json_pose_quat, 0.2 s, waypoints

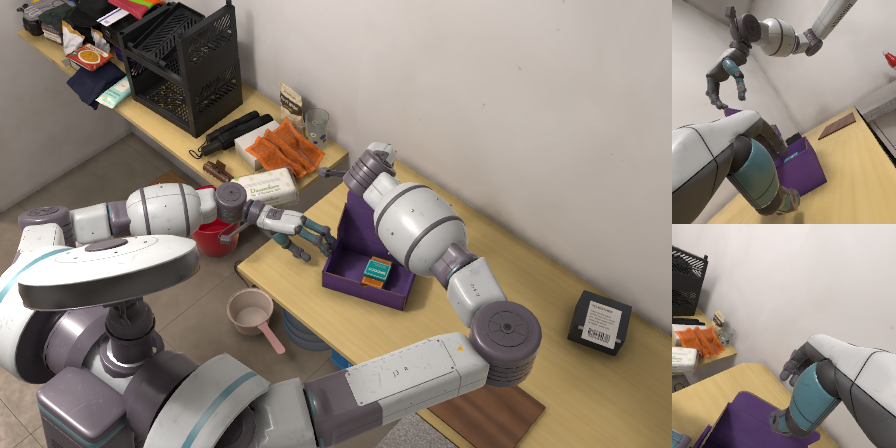R 752 -32 1199, 20 6 -98, 94 26 21, 53, tips 21 21 153, 30 95 155, 6 95 155. L 645 64 970, 19 -68 -71, -19 68 -71, 60, tips 22 -18 153, 30 -98 155, 6 -98 154. Base. Camera -294 -599 2486, 53 34 -77, 57 -82 3
{"right": {"position": [0.752, -0.032, 1.199], "rotation": [0.061, 0.604, 0.790, 0.085], "gripper": 0.053, "thumb": [0.021, 0.021, 0.153], "index": [0.030, 0.095, 0.155], "middle": [0.006, 0.095, 0.155]}, "left": {"position": [0.645, 0.064, 0.970], "rotation": [0.052, -0.128, 0.914, -0.380], "gripper": 0.060, "thumb": [0.022, -0.018, 0.153], "index": [0.030, -0.098, 0.155], "middle": [0.006, -0.098, 0.154]}, "base": [0.000, 0.000, 0.000]}

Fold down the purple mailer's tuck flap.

{"right": {"position": [0.753, -0.031, 1.196], "rotation": [0.060, 0.604, 0.790, 0.084], "gripper": 0.052, "thumb": [0.022, 0.021, 0.153], "index": [0.030, 0.095, 0.154]}, "left": {"position": [0.644, 0.063, 0.967], "rotation": [0.053, -0.130, 0.916, -0.377], "gripper": 0.061, "thumb": [0.021, -0.018, 0.153], "index": [0.030, -0.098, 0.154]}}
